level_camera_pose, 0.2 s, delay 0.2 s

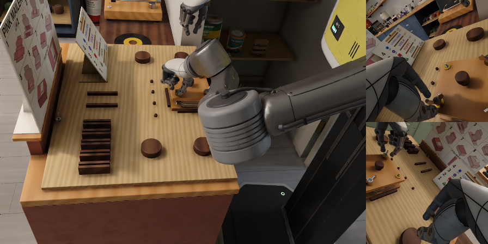R 98 579 1093, 0 100 0, -84 0 -55, 6, tips 16 35 134, 17 67 135, 6 47 80, -11 44 71. L 49 638 815, -3 100 9, 71 8 -70, 7, tips 16 -34 135, 16 -67 136, 7 -47 78, -11 -44 70. Base. Camera 735, 8 69 72, 99 -11 0
R524645523500600500416500445006t500500500i500500500m500500500r500500500 L512659454497600509571508430007t500500500i500500500m500500500r500500500 B500500500

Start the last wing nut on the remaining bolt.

Ri499500500r500501499 L514652446497600507574506433007i500501500m500500502
